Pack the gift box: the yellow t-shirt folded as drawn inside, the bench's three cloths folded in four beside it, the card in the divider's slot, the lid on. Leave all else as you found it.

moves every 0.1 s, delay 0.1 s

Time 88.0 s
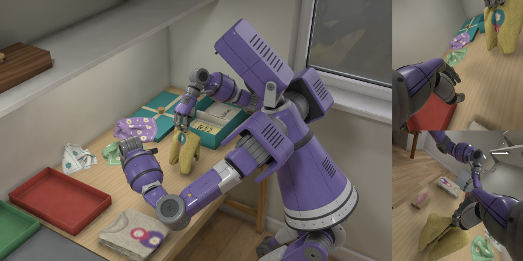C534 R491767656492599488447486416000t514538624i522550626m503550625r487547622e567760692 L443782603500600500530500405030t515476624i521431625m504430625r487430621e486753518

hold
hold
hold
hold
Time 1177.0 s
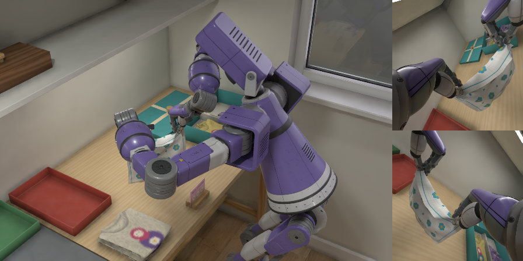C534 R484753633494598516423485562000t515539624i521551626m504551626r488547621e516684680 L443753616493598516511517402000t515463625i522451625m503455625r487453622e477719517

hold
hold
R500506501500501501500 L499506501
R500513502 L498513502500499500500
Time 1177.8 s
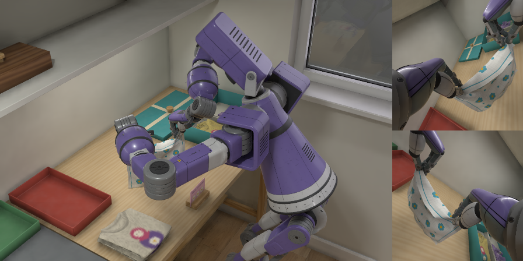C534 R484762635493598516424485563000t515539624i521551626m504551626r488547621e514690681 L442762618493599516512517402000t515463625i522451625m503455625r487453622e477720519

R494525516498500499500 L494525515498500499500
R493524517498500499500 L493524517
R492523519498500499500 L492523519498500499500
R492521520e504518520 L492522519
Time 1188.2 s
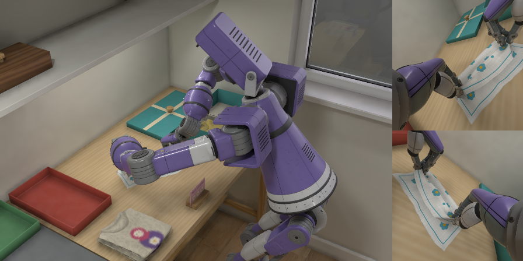C534 R474808663500600500421500561000t515539624i521551626m504551626r488547621e523723706 L432808643500600500518500402000t515462625i522451625m503455625r487453622e461736554

hold
R501501498 L502502498
R502503495e497500497 L503503496
R503506493500499500500e496502495 L504506494500499500500
R502508494e497504496 L504508494
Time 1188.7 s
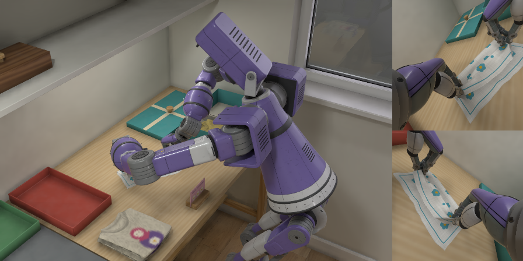C534 R475809662500600500421500561000t515539624i521551626m504551626r488547621e523723706 L433809642500600500518500402000t515462625i522451625m503455625r487453622e461737553

R501510497e498507497 L503510496
R501511499501500501500e498508497 L501511498501500501500
R501510500 L500509499
R500507500 L500507499501500500500
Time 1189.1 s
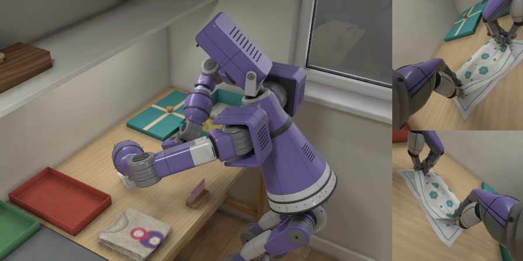C534 R475812660500600500420500561000t515539624i521551626m504551626r488547621e521726704 L434812640500600500519500402000t515462625i522451625m503455625r487453622e462738552

L500503500501500500500
hold
L500500500
hold
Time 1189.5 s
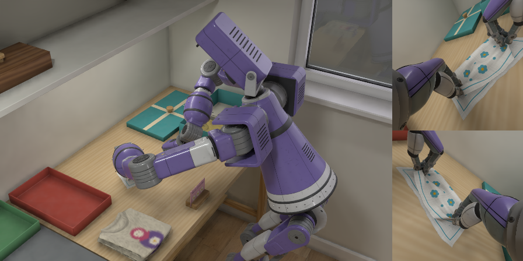C534 R475814660499600501420499561000t515539624i521551626m504551626r488547621e521727704 L434814640499600502518502402000t515462625i522451625m503455625r487453622e462739551

Rt504532484r500501500 Lt504466483i497519490m502507495
Rt503521490i499490495m500497497r499507501 Lt502477490i498510496m501500498r499493501
R501501499t501498498i500510501m500511500r499517502 L500501499t500501498i499489501m500484501r499484501
Rt500482500i500519500m500524501r500526502 L500501498t500518500i500480500m500477501r499476500
R502500499t500477501i499519500m500521500r500519500 Lt500522500i499477499m501475500r500482500
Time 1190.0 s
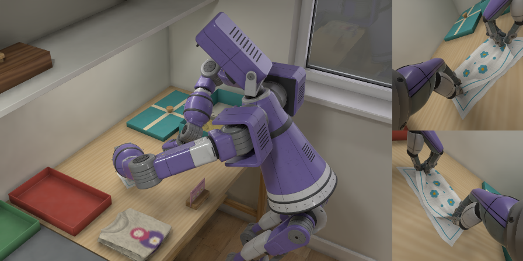C534 R475814660499600501420499561001t515540622i521556626m504557625r487558623e521727704 L434814640499600502518502402000t515461623i521445626m503446625r486442623e462739551

R502500499t500481501i499515499r501508498 L500500498t500518501m501484500r501492499
R501500499t500493500i500507499r500504499 Lt500507500i500493500m501493500r501494499
R501501499 L501500498t500501500i500499500
R501500499r500503500
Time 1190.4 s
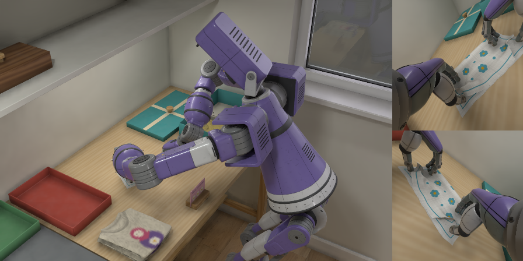C534 R476814660499600501420499561040t515519624i521574625m504575625r487573622e521728704 L434815639499600502518502402041t515481624i521425626m504425625r487427622e463739551

R501500499 L500500498r500499500
R501500499
R501500498 L500500498
L501501499
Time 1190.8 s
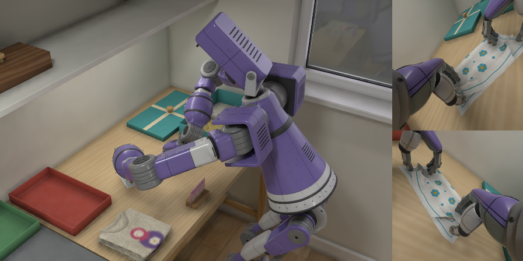C534 R476815659499600501420499561041t515519624i521575625m504575625r487575622e521728703 L434814639499600502518502402041t515481624i521426625m504425625r487425621e463739550

R501500499
hold
L500500500
hold
R500499500t500497500i500503500m500503500r500503500 L500499500t500503500i500497500m500497500r500497500
R501494500t500492500i500508500m500508500r500508500 L500493499t500506500i500494500m500494500r500494500
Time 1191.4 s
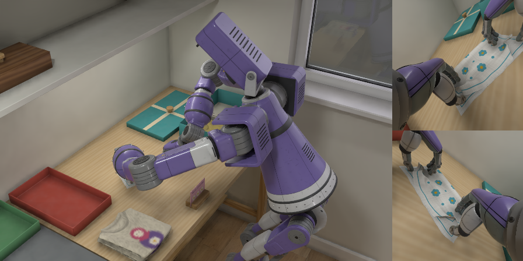C534 R477814659499600501420499561041t515519624i521575625m504575625r487575622e521728703 L435815638499600502518502402041t515481624i521426625m504425625r487425621e463739550

R501487500 L500486499
R501481499500499500500e500485502 L500481498500499500500
R500479500501497500500 L501479497500497500500
R499482501501492501500 L503480495500492500500
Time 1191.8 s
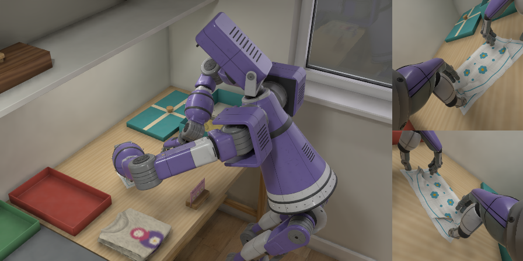C534 R477811659499600501420499560055t515512624i521582625m504582625r487582622e521725704 L435811638499600502518502402051t515486624i521420625m504420625r487420621e463737548

R498486503500488501500 L505482494501487500500
R496488505500485501500 L509485492501484500500
R495489506500484501500 L511486491501483500500e505494484
R493491507500485501500 L512489490501483500500e505496486
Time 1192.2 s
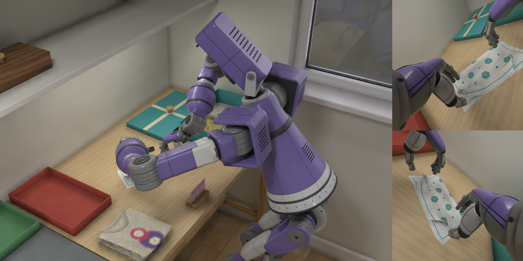C534 R476803660498600502412497547056t515511624i521582625m504583625r487583622e525719708 L437802635499600502535503406052t515487624i521420625m504419625r487419621e464734542

R492492508500485501500 L513489489501484500500
R491493508500485501500e512487510 L513491490501484500500
R490493508500484501500 L512492490501483500500
R491494507500484501500e513495510 L511494492501483500500
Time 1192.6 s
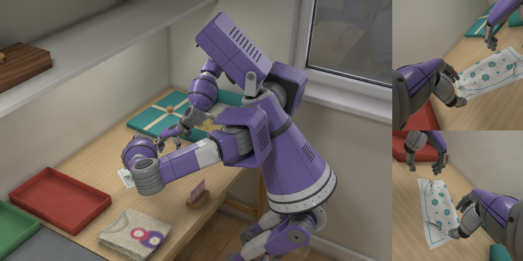C534 R473800663496600501404496526056t515511624i521582625m504583625r487583622e530713713 L442798631497600504556504417052t515487624i521420625m504419625r487419621e466733536

R491495507500485501500e513501510 L510494494500484500500
R490496505500485500500e510499508 L510495497500484500500
R489496503500484499500 L510496499500484500500
R488496501500483499500e502493501 L511497500500484500500
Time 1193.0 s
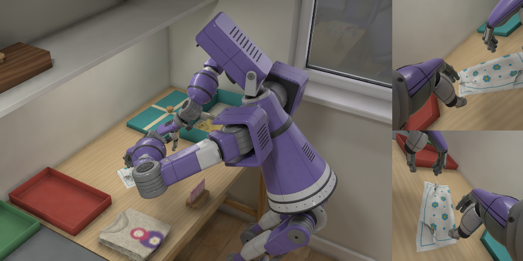C534 R469798665495600501400495507056t515511624i521582625m504583625r487583622e534712716 L446795628496600504572505431052t515487624i521420625m504419625r487419621e467734535

R486496500499484500500e501496500 L510496502500484500500
R487498500499485499500e497497497 L510497503499485500500
R487497500500487500500e495495495 L509497504499487500500
R490499499500490500500e496496496 L507501503499490500500
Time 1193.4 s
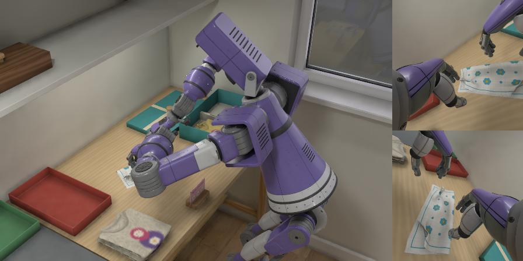C534 R464796666496600499402496483056t515511624i521582625m504583625r487583622e534709716 L450794629496600504586506450052t515487624i521420625m504419625r487419621e465737540

R492498499500493500500e497497497 L505499502500492500500
R497501499500496500500 L503501501
hold
hold
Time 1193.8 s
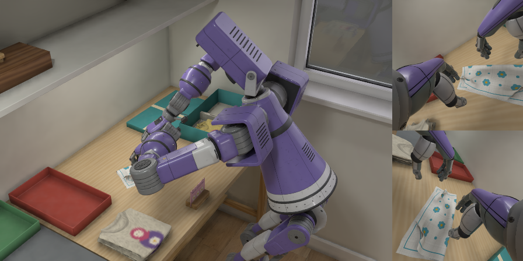C534 R460796665497600499405497469056t515511624i521582625m504583625r487583622e533708715 L453794630496600502592505462052t515487624i521420625m504419625r487419621e464739545

hold
hold
R496503498500499500500
R492507496500497500500e494506496
R488512493500495500500e489514493
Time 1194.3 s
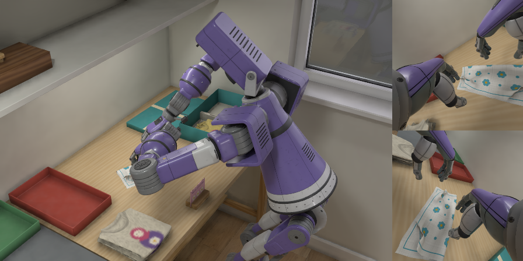C534 R460796665496600499405496469056t515511624i521582625m504583625r487583622e532708714 L453793630495600502592505462052t515487624i521420625m504419625r487419621e464739545

R486515492500494500500e486514490
R486518492500494500500e486514489
R488518493500494500500e488517490
R490521494500494500500e491521492
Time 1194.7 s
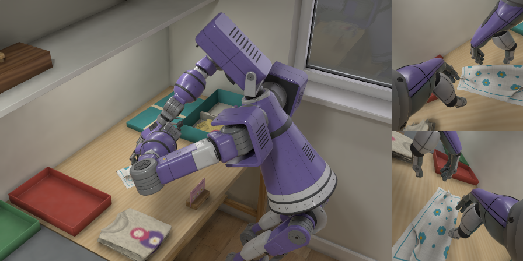C534 R454802662497600499408496461056t515511624i521582625m504583625r487583622e527713710 L453793630495600502592505462052t515487624i521420625m504419625r487419621e464739545

R492521496500496500500e494522494
R494522497500497500500
R497523498
R499519499
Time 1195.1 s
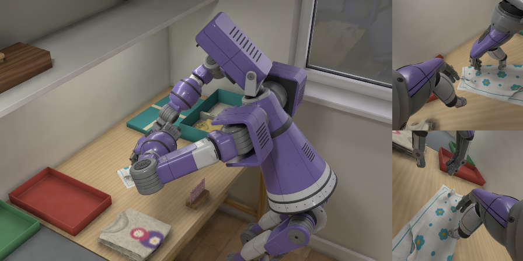C534 R451811660497600499411497455056t515511624i521582625m504583625r487583622e524721707 L453793630495600502592505462052t515487624i521420625m504419625r487419621e464739545

R500512500
R499505501
hold
hold
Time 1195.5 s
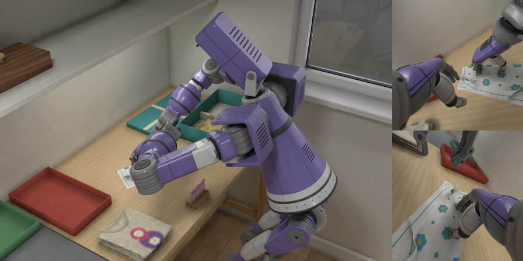C534 R450816660497600499411497455057t515511624i521582625m504583625r487583622e523726706 L453793630495600502592505462052t515487624i521420625m504419625r487419621e464739545

Rt500505500i500497500m500497500r500497500
Rt500507500i500495500m500495500r500495500
Ri500495500r500495500
Ri500495500m500495500r500495500
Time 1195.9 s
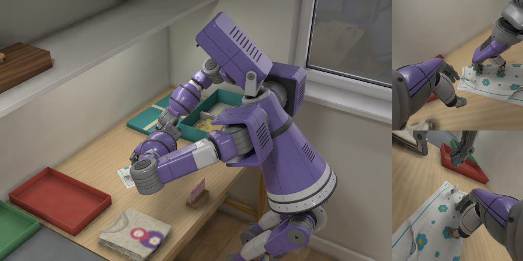C534 R450816660497600499411497455050t515514624i521579625m504579625r487579622e523726706 L453793630495600502592505462052t515487624i521420625m504419625r487419621e464739545

Rt500504500i500495500m500495500r500495500
Rt500504500m500495500r500495500
Rt500504500i500496500m500495500r500495500
Rt500504500i500496500m500495500r500495500
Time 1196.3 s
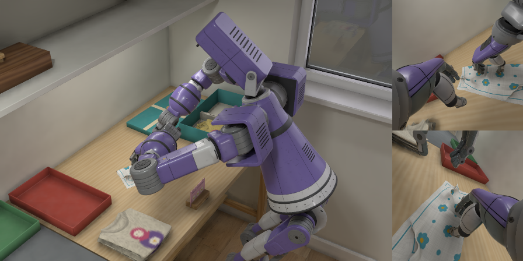C534 R450816660497600499411497455042t515517624i521573625m504573625r487573622e523726706 L453793630495600502592505462052t515487624i521420625m504419625r487419621e464739545

Rt500504500i500496500m500495500r500495500
Rt501505500i500496500m500495500r500495500
Ri500496500m500495500r500495500
Rt500505500i500496500m500495500r500495500
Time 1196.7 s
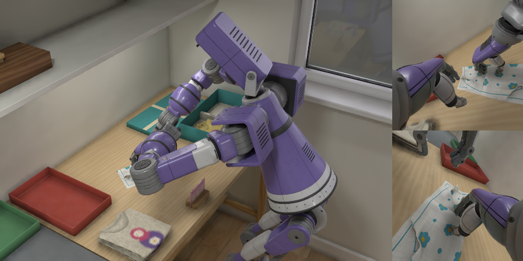C534 R450816660497600499411497455033t515520624i521569625m504567625r487567622e523726706 L453793630495600502592505462052t515487624i521420625m504419625r487419621e464739545

Rt500505500i500496500m500495500r500495500
Rt500505500i500496500m500495500r500495500
Rt500505500i500496500m500495500r500495500
Rt500505500i500496500m500495500r500495500
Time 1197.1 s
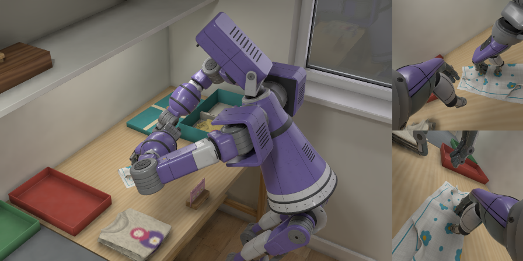C534 R450816660497600499411497455024t515523624i521564625m504561625r487561622e523726706 L453793630495600502592505462052t515487624i521420625m504419625r487419621e464739545

Rt500505500i500496500m500495500r500495500
Rt501506500i500496500m500495500r500494500
Rt501506500i500495500m500495500r500494500
Rt500506500i500495500m500494500r500494500
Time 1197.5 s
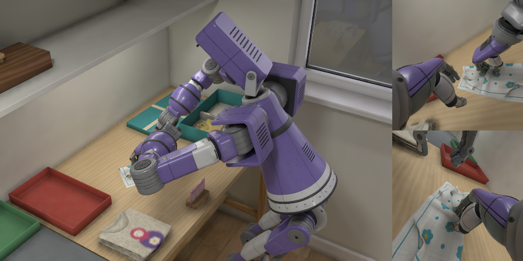C534 R450816660497600499411497455014t515528625i521559625m504555626r487554622e523726706 L453793630495600502592505462052t515487624i521420625m504419625r487419621e464739545

Rt500506500i500495500m500494500r500494500
Rt500506500i500495500m500494500
Rt500507500i500495500
Rt500507499i500494499
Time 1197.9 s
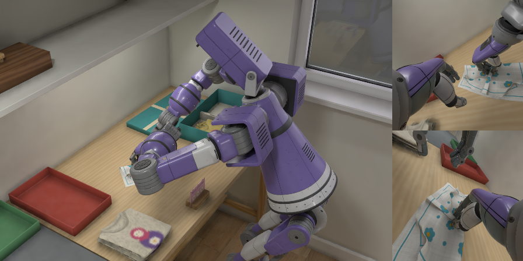C534 R450816660497600499411497455002t515533625i521553626m504548626r487547622e523726706 L453793630495600502592505462052t515487624i521420625m504419625r487419621e464739545

Rt500508499i500494498
Rt501509498m500498499
Rt502521493i498489496m501494497
Rt504532485i497483492m501491494
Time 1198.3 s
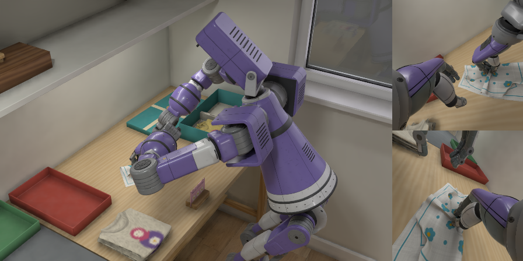C534 R450816660497600499411497455000t515535625i522551626m504548626r487547622e523726706 L453793630495600502592505462052t515487624i521420625m504419625r487419621e464739545

Rt504535483i498480491m502489494
Rm502490494
hold
Ri498480490
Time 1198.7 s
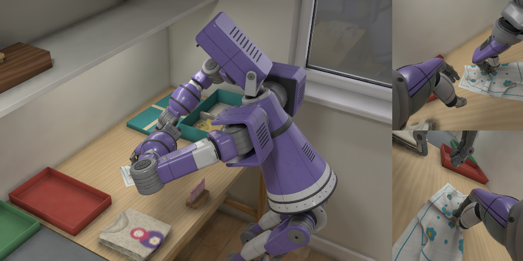C534 R450816659497600499411497455000t515538625i521551626m502547625r487547622e523726706 L453793630495600502592505462052t515487624i521420625m504419625r487419621e464739545

hold
hold
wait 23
R501502500498499498500 L504501500500497500500t500502500i500498500m500498500r500498500
R500501501497499496500e494491494 L507503501500493500500
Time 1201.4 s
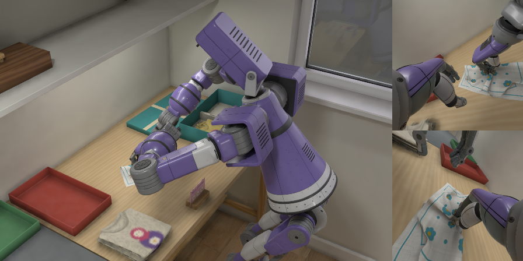C534 R450816660497600498411496455000t516538625i522551626m504547626r487547622e523726706 L453793630495600502592505462052t515487624i521420625m504419625r487419621e464739545

R499499502497500493500e495495495 L511505502500490500500
R498498503496500492500 L513506502500488499500
R498497503494499491500 L514507502499486499500
R498497503493499491500 L512509503499485499500
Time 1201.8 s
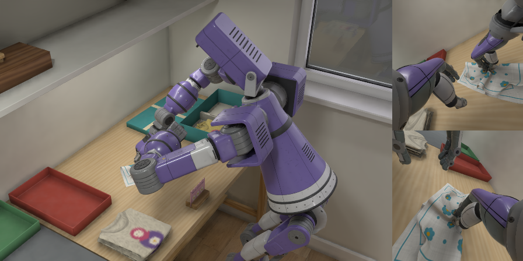C534 R450816660505600494411502454000t516539624i522551626m504547626r487547622e522725705 L457795630496600502596505474056t515488624i521418625m504418625r487417621e464743550

R498496503494499491500 L510510505500485500500
R497497503494499491500 L508511505500484500500e501513524
R497498502495499491500 L506511505499484500500
R498499502495499492500 L504513506499484499500
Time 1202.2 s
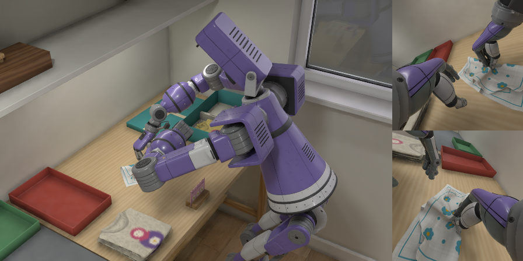C534 R450814661520597484413510452000t516539624i522551626m504547626r487547622e523733705 L462799632496600501600504499056t515489624i521418625m504418625r487417621e464748559

R498499503496500492500 L503514507500485500500
R498499503497500493500 L502515506500485500500
R498499502498500494500 L501513505500488500500
R499499501498500495500 L500510504500491500500
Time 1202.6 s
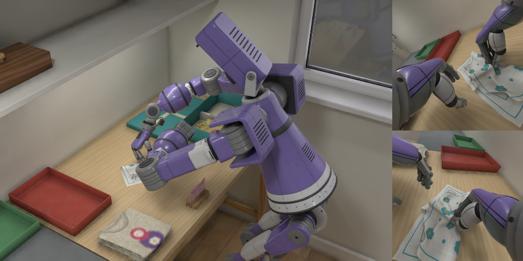C534 R449814662529593479414516451000t516539624i522551626m504547626r487547622e521737701 L463804634497600500598503519056t515489624i521418625m504418625r487417621e466755568

L500505502500495500500
L500502501
hold
hold
hold
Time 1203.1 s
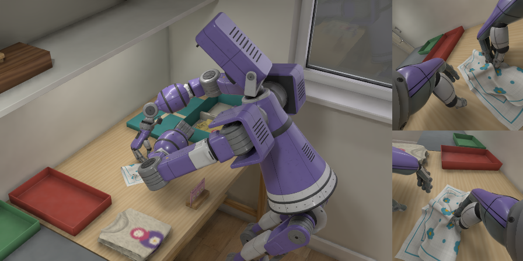C534 R449813662533592478415519451000t516539624i522551626m504548626r487547622e520738699 L463807636497600499596503527056t515489624i521418625m504418625r487417621e467757571

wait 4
L500502501500498501500
L500504502501496501500
L501507505501494500500e502502508
L500508506501493500500e502502510
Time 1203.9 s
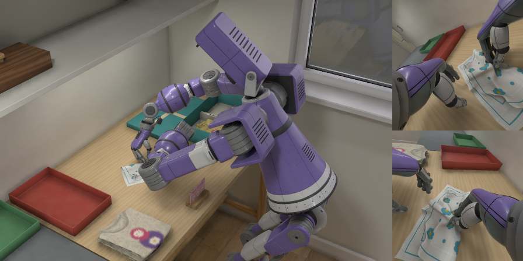C534 R449813662533592478415519451000t516539624i522551626m504548626r487547622e520738699 L463808636496600500595504531056t515489624i521418625m504418625r487417621e468758572

L500509506502492501500e502502511
R500501500 L500510506502492501500e502504511
L499509506501492500500e503503511
L499510506500493500500
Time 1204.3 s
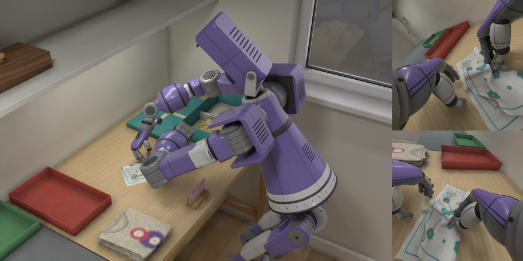C534 R449813662533592478415519451000t516539624i522551626m504548626r487547622e520738699 L463812639495600501591504541056t515489624i521418625m504418625r487417621e468759576

L498510506499494499500
L499510505499496499500
L498507504499497499500
L499505503499498500500
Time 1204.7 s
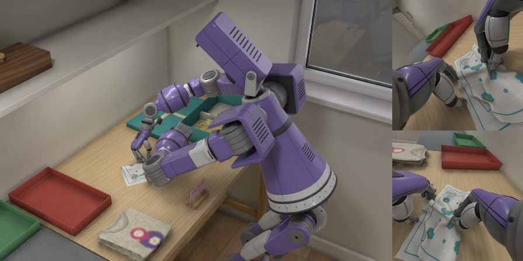C534 R449813662533592478415519451000t516539624i522551626m504548626r487547622e520738699 L462816641497600500588503548056t515489624i521418625m504418625r487417621e470761580

hold
hold
L500502500500500500500t502500500
hold
Lt503501500
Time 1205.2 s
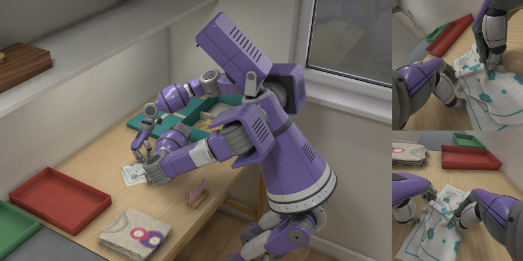C534 R449813662533592478415519451000t516539624i522551626m504548626r487547622e520738699 L462816642497600499587503549055t513488624i521418625m504418625r487417621e471761582

Lt503501501
Lt503501501
Lt503501501
hold
Lt503501500
Lt503501500
hold
R499500500499500499500 L500501499
R499500500499500497500 L500499499
R500500500499501497500 L499498501500498500500e496494505
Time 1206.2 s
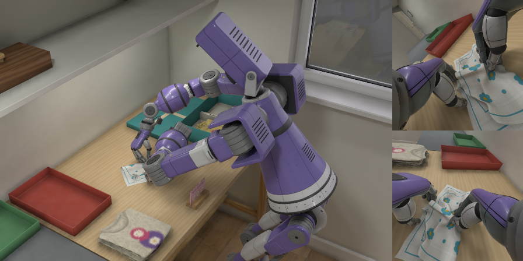C534 R449813662533592477415519451000t516539624i522551626m504548626r487547622e520738699 L462816642497600500587503549056t516489625i521418625m504418625r487417621e471761581

R500500500500501498500 L498498503500494500500e495490510
L498500504500494500500t499500500
L499503502t498500500
L500504500
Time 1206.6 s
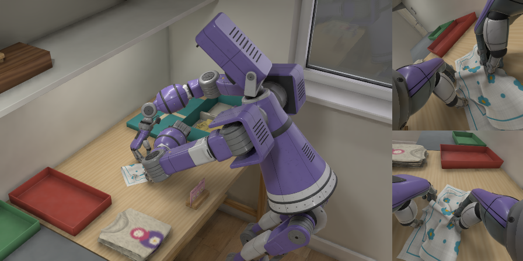C534 R449813662536590477415521452000t516539624i522551626m504548626r487547622e519738698 L461816642497600499584503554057t517489625i521418625m504418625r487417621e470759584

hold
Lt498499500
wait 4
Lt498499499
Lt499495500i500506500m500506500r500506500
Lt499489500i500511500m500511500r500511500
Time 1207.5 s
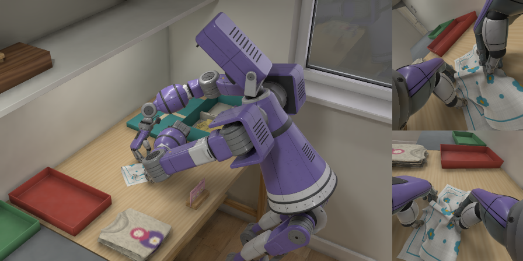C534 R449813662536590477415522452000t516539624i522551626m504548626r487547622e519738697 L461816643498600500584502555056t515489624i521418625m504418625r487417621e470759584

L500502499499500501500t500488500i500512500m500512500r500512500
Lt500489500i500512500m500512500r500512500
Lt500489500i500505500r500510500
Lt500490500i500506500m500505500r500505500
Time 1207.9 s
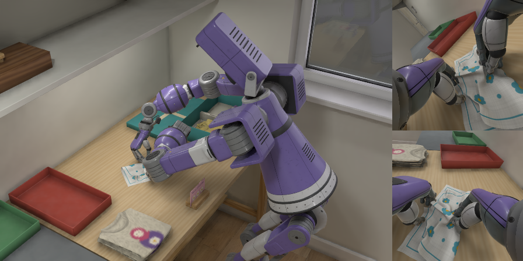C534 R449813662536590477415522452000t516539624i522551626m504548626r487547622e519738697 L461816643497600500583503555034t515479624i521431626m504431625r487430622e470759584

Lt501496499i500504499m500502499r500506500
Lt502484495i500513497m500507498r500507500
Lt503474490i499518494m500510497r500507500
hold
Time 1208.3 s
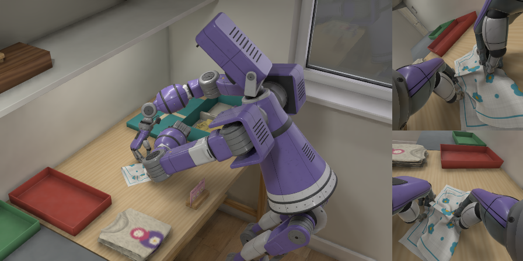C534 R449813662536590477415522452000t516539624i522551626m504548626r487547622e519738697 L461817643497600499583503555010t516465622i521443624m504439624r487441622e470759584

Lt501489496i500508498m500505499r500503500
Lt501493498i500507498r500503500
Lt500497500i500505499m500501501r500503500
Lt500500501i500504500r500503500
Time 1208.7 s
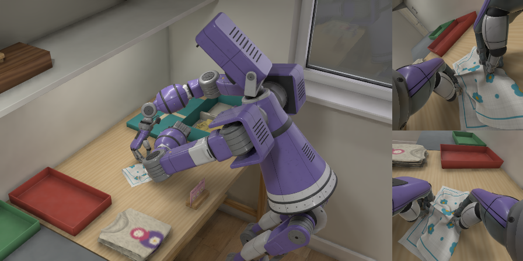C534 R449813662536590477415522452000t516539624i522551626m504548626r487547622e519738698 L461817642497600499583503555000t516459621i521446624m504445623r487445622e470759584

Lt499502501i500503500r500503500
Lt499503502m500501501r500503500
L500501500t500503501i500501500r500503500
Lt500503501
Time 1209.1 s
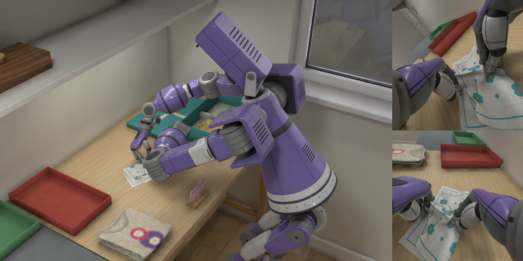C534 R449813662536590477415522452000t516539624i522551626m504548626r487547622e519738697 L461817643497600499584503555001t515463623i521447624m504445625r487449622e470759584

hold
hold
Lt500503501i500499501
hold
Lr500501500
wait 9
Lt500500501i500501500m500501500
Lt501491498i499505498m500503499
Lt502480492i499511495m500507497
Lt503471486i499517492m500509496r500501500
